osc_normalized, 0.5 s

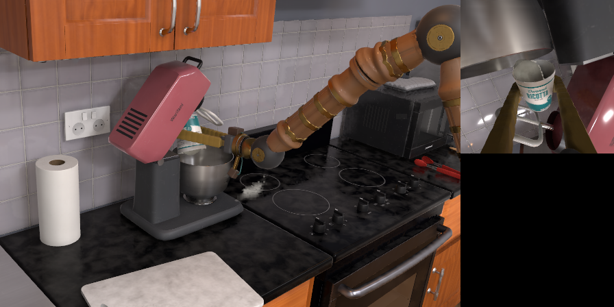R 1024 205 266, 99 15 -7, -14 98 16, 87. Camera -184 1186 806, 66 -66 -36, -68 -73 8

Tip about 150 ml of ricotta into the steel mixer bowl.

[0.000, 0.000, 0.000, 0.000, 0.000, 0.000, -0.09]
